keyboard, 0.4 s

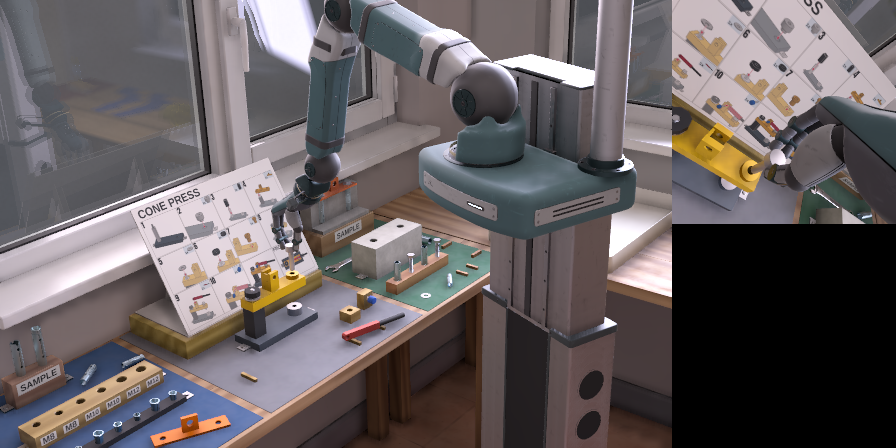R -148 876 1955, 1 100 -1, -69 1 72, 17, tips 14 28 124, 24 59 126, 7 60 125. Base. Camera 1070, -2 39 92, 100 5 0

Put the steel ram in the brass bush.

> a1 f3 w1 k1 e1 x15
